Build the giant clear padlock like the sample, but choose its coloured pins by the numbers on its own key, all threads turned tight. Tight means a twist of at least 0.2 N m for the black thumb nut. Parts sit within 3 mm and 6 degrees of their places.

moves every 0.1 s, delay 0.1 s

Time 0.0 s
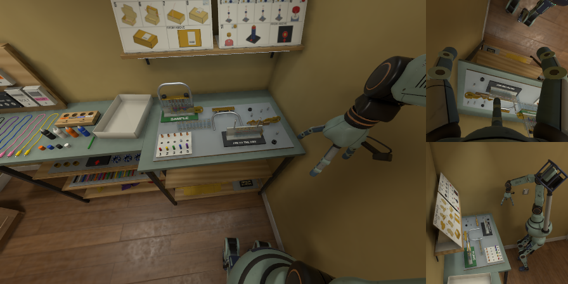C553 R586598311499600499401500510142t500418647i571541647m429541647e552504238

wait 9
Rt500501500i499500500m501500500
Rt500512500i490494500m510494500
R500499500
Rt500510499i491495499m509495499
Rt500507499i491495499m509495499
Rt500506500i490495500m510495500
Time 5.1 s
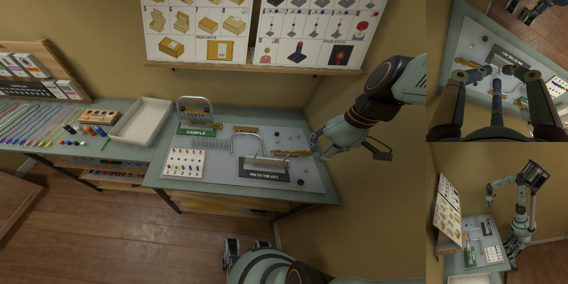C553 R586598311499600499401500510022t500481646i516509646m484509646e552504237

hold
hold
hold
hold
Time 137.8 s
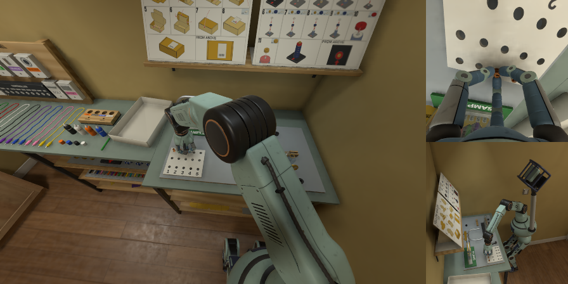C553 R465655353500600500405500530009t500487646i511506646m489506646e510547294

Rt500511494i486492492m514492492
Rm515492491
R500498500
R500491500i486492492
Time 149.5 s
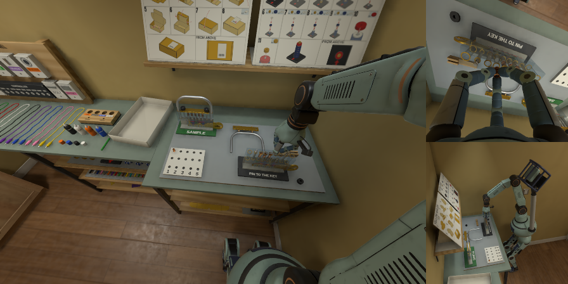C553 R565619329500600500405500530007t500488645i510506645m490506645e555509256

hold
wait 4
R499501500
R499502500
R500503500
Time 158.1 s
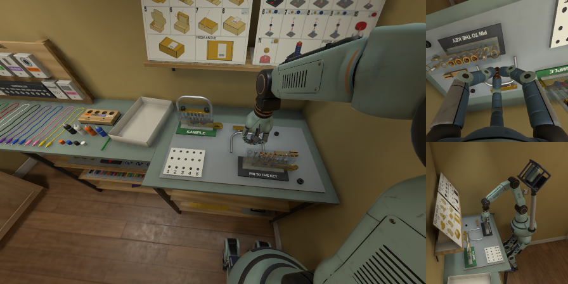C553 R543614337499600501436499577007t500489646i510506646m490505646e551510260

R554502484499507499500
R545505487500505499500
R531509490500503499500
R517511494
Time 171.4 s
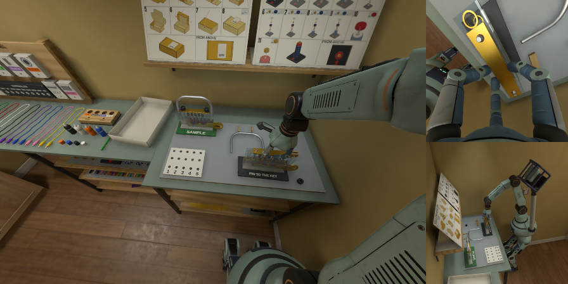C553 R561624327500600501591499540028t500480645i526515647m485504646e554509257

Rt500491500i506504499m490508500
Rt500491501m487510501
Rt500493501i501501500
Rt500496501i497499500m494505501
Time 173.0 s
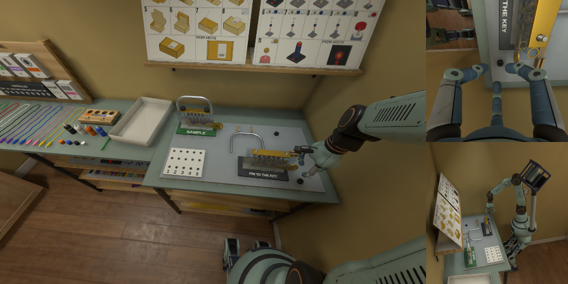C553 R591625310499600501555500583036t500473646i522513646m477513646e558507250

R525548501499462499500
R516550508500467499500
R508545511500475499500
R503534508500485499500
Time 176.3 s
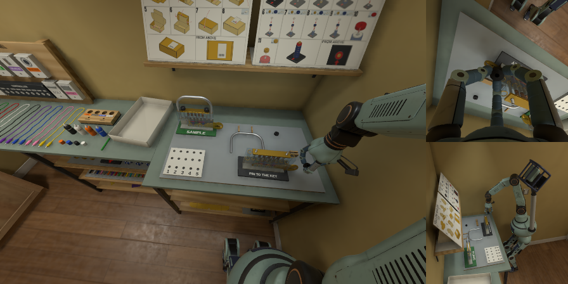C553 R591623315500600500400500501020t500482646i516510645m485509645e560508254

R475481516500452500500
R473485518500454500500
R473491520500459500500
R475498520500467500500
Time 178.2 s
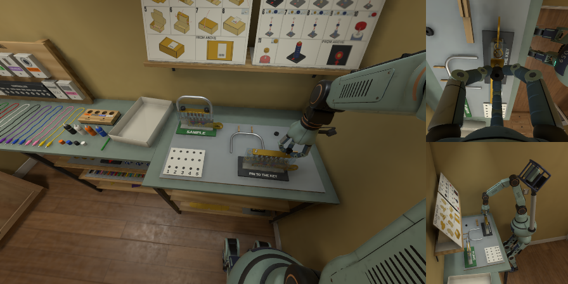C553 R575618328500600500445500417020t500482646i516509645m485509645e557509256

R501505500
R500505500
R500505500m516488490
R500505500
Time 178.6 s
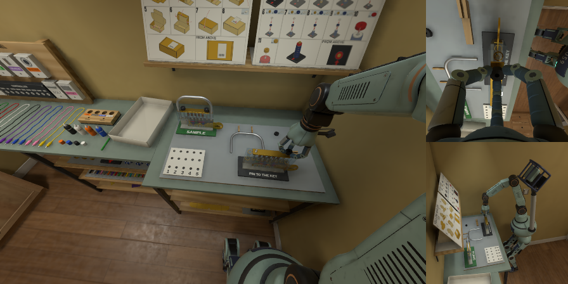C553 R576620328500600500445500417020t500482646i516509645m485509645e557509258

R500505500
R500503500
R500500500
hold
hold
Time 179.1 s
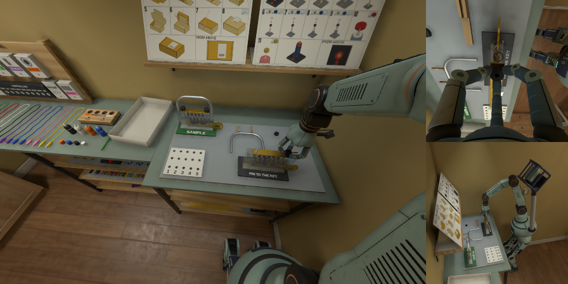C553 R576621328500600500445500417020t500482646i516509645m485509645e557510258

hold
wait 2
R501500500500524500500
R501500500501549500500t500520489i479485486m521485486
R500501500501558500500t500521489i477484485m522484485
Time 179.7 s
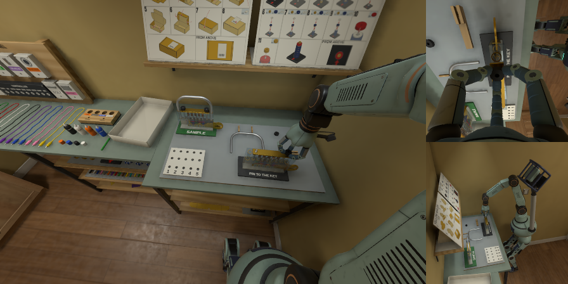C553 R576621328500600501419500441020t500482645i516509645m485509645e557509258

R500501500500558500500t500521488
R501500501500558501500
R501500501500558501500
R501501500500559501500
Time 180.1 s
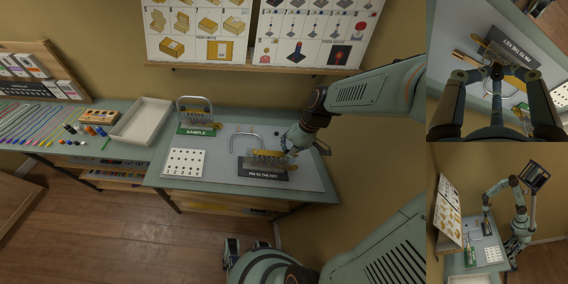C553 R576621328500600500403500525019t500483645i516509645m485509645e557510258

R500501500500558500500
R500500500500559500500
R501500500500558501500
R501500500501559501500
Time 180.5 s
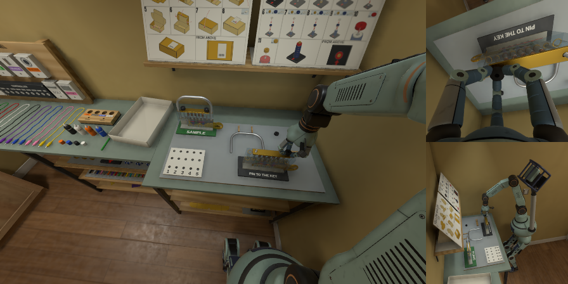C553 R576621328501600499448501585019t500483645i516509645m485509645e557510258

R500500500501559500500
R500500500500559500500
R501501501500558501500
R501501501501557501500
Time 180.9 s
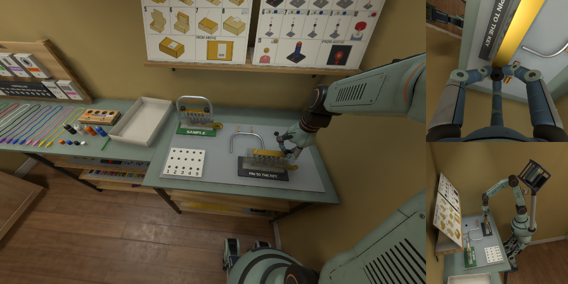C553 R576621328500600499533501594019t500482645i516509645m485508645e557510259

R500500500501558500500
R500500500500559500500
R500501500500559501500
R500500500501559501500
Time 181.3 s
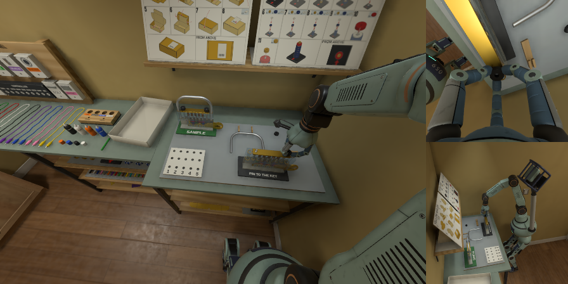C553 R576621328500600499594500535019t500482645i516509645m485508645e558510259

R500500500501559500500m521483485
R500501501500558500500
R500501501500557501500
R500500500500557501500
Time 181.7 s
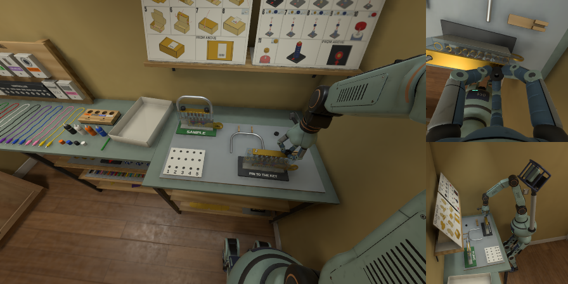C553 R576621328499600500580501440019t500482645i515509645m485508645e558510258

R500500500500558500500
R500501501500559500500
R500500501500555500500t500517492i483488490m517487490
R500500501500532500500t500506498i494495497m506495497
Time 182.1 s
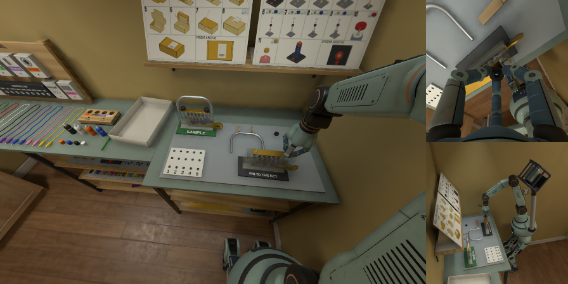C553 R576621328500600500516500401019t500482645i515509645m484508645e558509258

R501499501500505500500t500499500i501500500m499500500
R501499501500476500500t500497500i502501500m498501500
R501499501500452499500t500496500i503501500m498501500
R500499500500442499500m499501499
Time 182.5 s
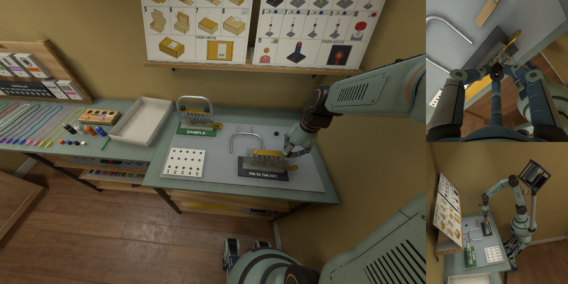C553 R576621328500600500524500403025t500479646i517511646m481509646e557509258

R500499500500442500500t500499500
R500500500500442500500m500501499
R500500500500441500500
R500500500499441499500t500499500i501501500m499502501
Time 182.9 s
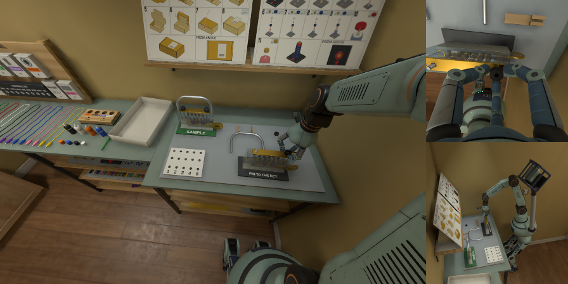C553 R576621328499600500591501458028t500478646i519511646m481510645e557509258

R500500500500441499500t500498500i502501500m498502501
R500500500500441500500
R500500500500441500500
R500501500500442499500i501501501m499501501
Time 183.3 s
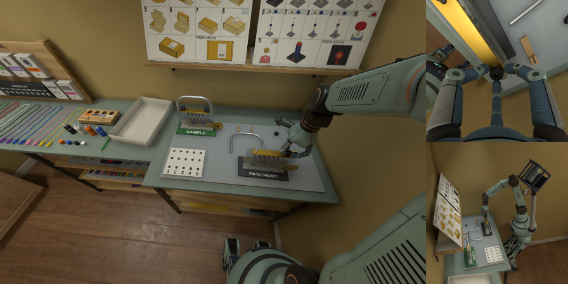C553 R576620328500600500584500554032t500476646i521512646m479511646e557510258

R500500500499441499500
R500500500499441499500
R500500500500440500500t500499501
R500500500500440500500
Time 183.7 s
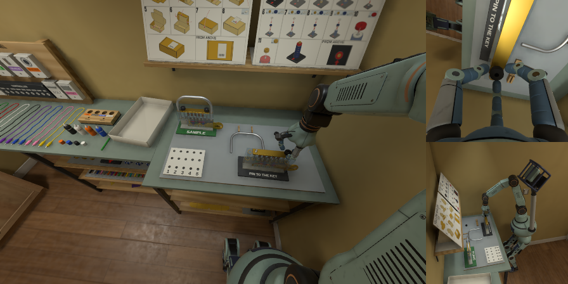C553 R576621328500600500522500598034t500476646i522513647m478512647e557510258

R500500500500441499500
R500500500500442499500
R500500500499441499500
R500500500499440499500
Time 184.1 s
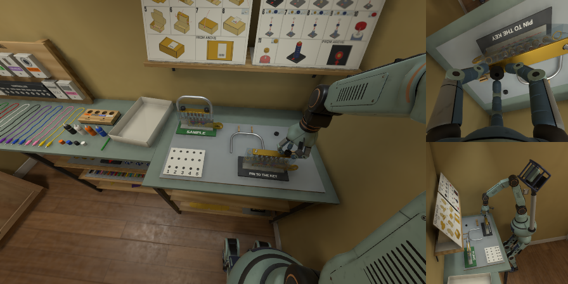C553 R576621328500600500437500578034t500475647i522513647m478512647e557509258

R500500500500442500500
R500500500500442500500
R500500500500440499500
R500500500500442499500
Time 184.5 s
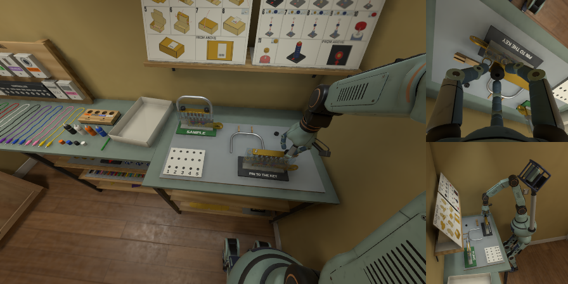C553 R576621328500600500400500501034t500475647i522513647m478512647e557509258

R500500500499441499500t500506500i495497500m505497500
R500500500499442499500
R500500500500445500500t500506500i495497500m505497500
R500500499500465500500t500503498i496498498m504498498
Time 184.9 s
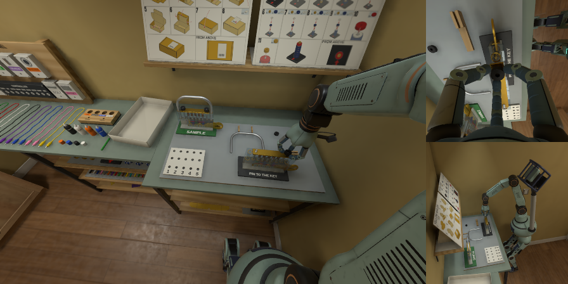C553 R576621328500600500445500417025t500480647i518511647m482510647e557509258

R500500500500489500500t500509495i488492493m512493493
R500500500500498500500t500516492i480488488m521489488
Rt500518491i479487487m523489486
R500499500500504500500i478487486m523488485
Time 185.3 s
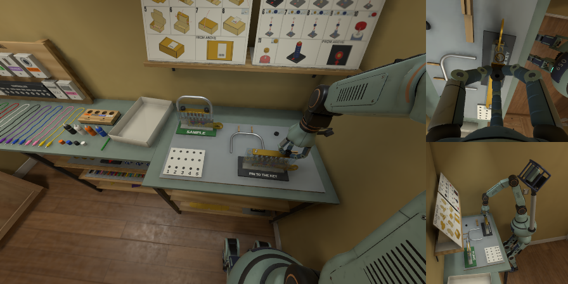C553 R576621328500600500453500412020t500483646i515509646m484508646e557509258

R500499500500525500500t500517491m524488485
R500499500500547500500
R500499500501557501500t500518490i476488485m524486484
R500499500501559501500t500519489i474488483m525485482
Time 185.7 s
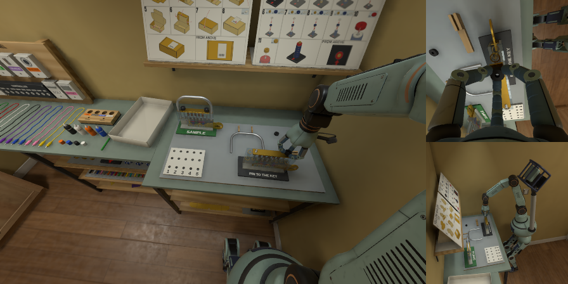C553 R576621328500600500412500453019t500483645i516508646m485509646e557509258

R500499500500559500500m525484483
R500499500500558500500t500519490
R500499500500559501500
R500499500500560501500
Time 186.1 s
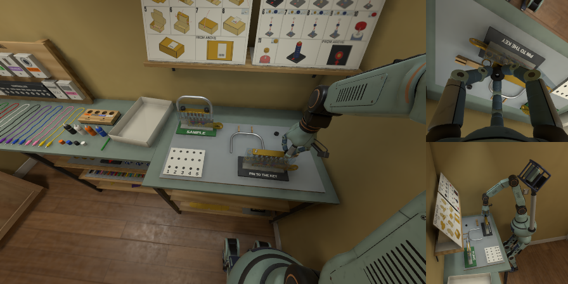C553 R576621328500600500408500539019t500483645i516508646m485509646e557509258

R500499501500559500500i473489484
R500499501500558500500
R500499501501559500500
R500499501501559501500
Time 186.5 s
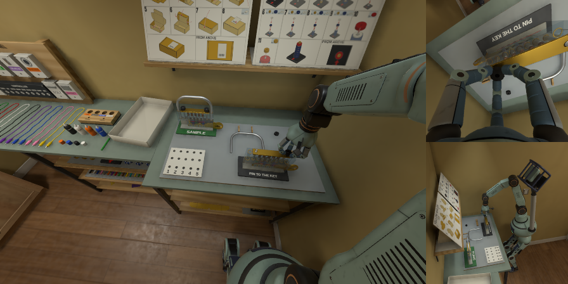C553 R576621328501600500473501596019t500483645i516508646m485509646e557510258

R500499501501559501500
R501499501500559500500
R501499501500560500500i473490483m524484482
R501499501500560501500
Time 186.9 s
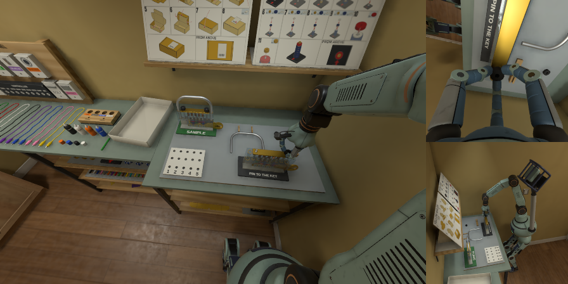C553 R576621328500600499549501587019t500483645i516508646m484509646e558510258

R501499500501559501500
R501499500501559500500
R501499500500559500500
R501499500500560500500
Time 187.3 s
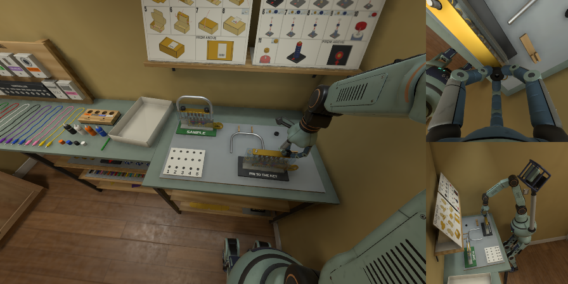C553 R576621328500600500599500516019t500483645i515509646m484508646e558510258

R501499500500559500500
R501499500501558501500
R501499499501559501500
R500499499500560500500
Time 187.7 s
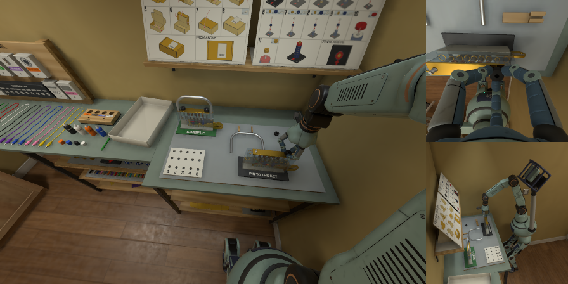C553 R576621328499600501567501425019t500483645i514509645m483507646e558510258

R500499499500560500500
R500499499500556500500t500515493i481492489m521489488
R500499500500533500500t500505498i493497497m508496497
R500499500500505500500t500499500i501500500m499500500
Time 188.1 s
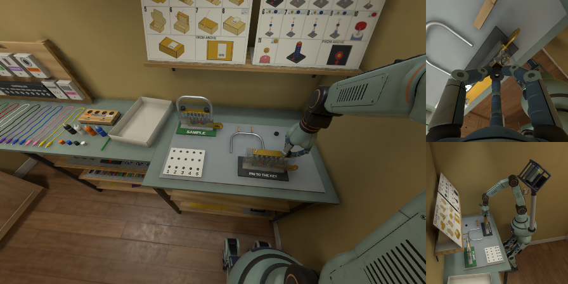C553 R576621328500600500501500400020t500482646i515509646m483508646e557509258

R500499500500476500500t500497500i502501500m497501500
R500500500500453500500t500496500i503502500m497502500
R500500499500442500500
R500500499500441499500
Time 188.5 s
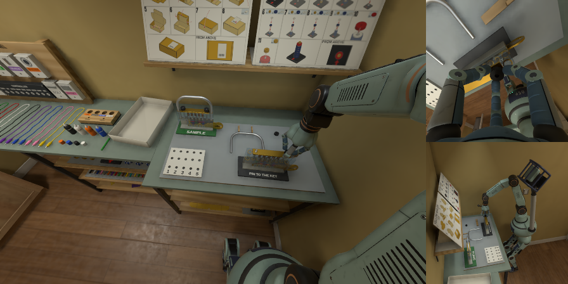C553 R576621328499600500554501416028t500478646i518511646m479510646e557509258

R500500500500441499500t500499500i502501500m499501500
R499500500499442500500t500498500i502501500m499501500
R500500500499441500500i503501500m499502500
R500500500500441500500
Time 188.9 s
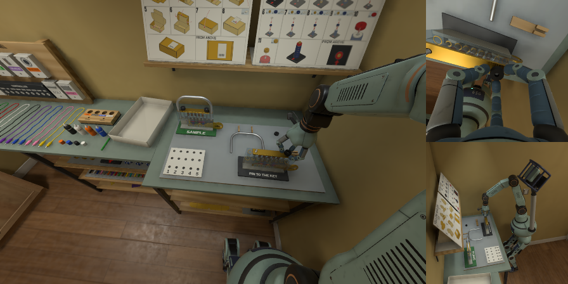C553 R576621328499600500598500479031t500477646i520512646m479511647e557510258

R500500500500441500500
R500500500500441499500
R500500500500441499500
R500500500500441500500
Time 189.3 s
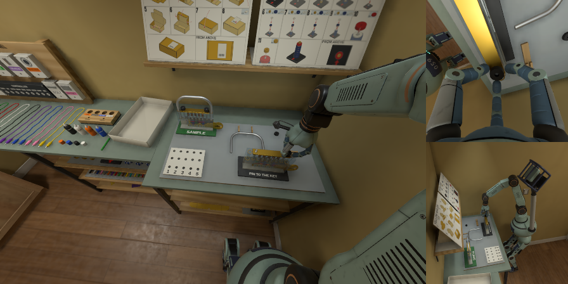C553 R576621328500600500578500562033t500476646i521513646m478512647e557510258

R500500500500441500500
R500500500500441499500
R500500500500440499500
R500500500499441499500
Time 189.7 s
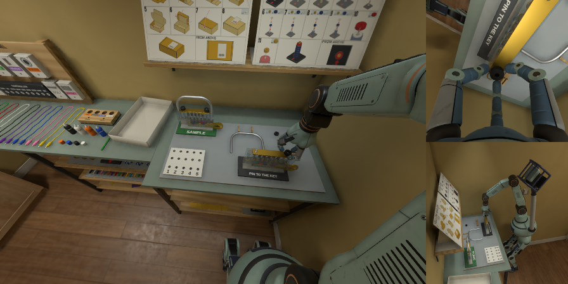C553 R576621328500600500499500600034t500476646i522513646m478512647e557509258

R500500500499442499500
R500500500500442500500
R500500500500441500500
R500500500500441499500
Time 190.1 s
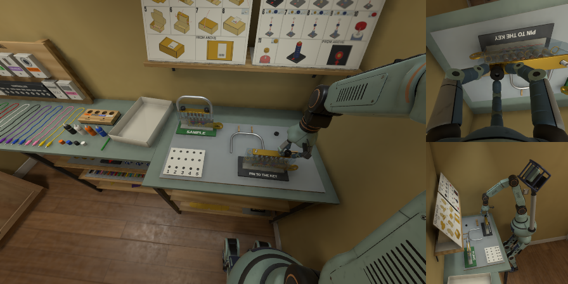C553 R576621328500600500422500563034t500476646i522513646m478512647e557509258

R500500500500441499500
R500500500499441499500
R500500500499442499500
R500500500500441500500t500504500i497498500m504498500
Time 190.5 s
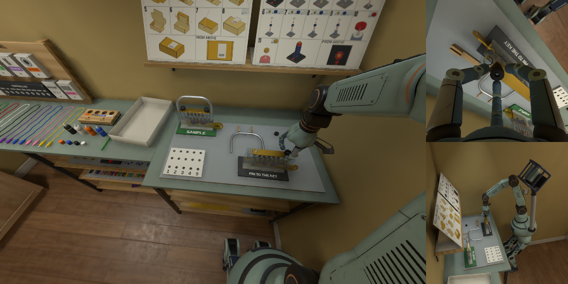C553 R576621328501600500402501478034t500476646i522513646m478512647e557509258

R500500500500441500500
R500500500500446499500i497498500m504498500
R500500500500466500500t500504501i496498501m504498500
R500500500500488500500m504498500
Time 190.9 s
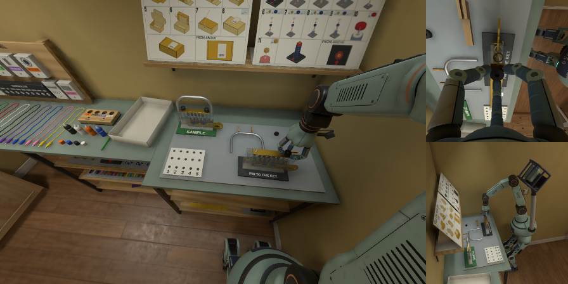C553 R576621328500600500452500413025t500480646i518511646m482510647e557509258

Rt500499500i499500500m501500500
Rt500505496i492495495m510495495
R500500500500505500500t500511494i486492491m516491491
R500500500500525500500t500513494i484491491m518490490
